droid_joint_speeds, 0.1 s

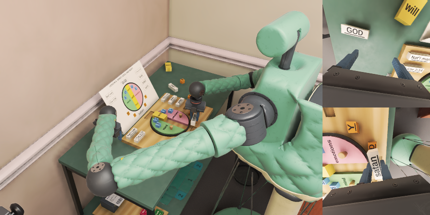R joints 36 41 -61 132 54 -106 145, 499 -109 91, -1 0 -100, -94 -35 1, 24. L joints 69 58 -87 105 -104 79 52, 726 340 90, -2 -1 -100, 7 -100 0, 98. Torso joints 774. Base. Camera -178 1064 1236, 49 -61 -62, -79 -62 0

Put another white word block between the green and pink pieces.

[-0.12, -0.19, -0.05, 0.02, -0.24, -0.05, 0.52, 1.00, 0.01, 0.10, -0.01, -0.27, 0.02, -0.10, -0.42, 0.11, -0.007, 0.000, 0.000, 0.00]
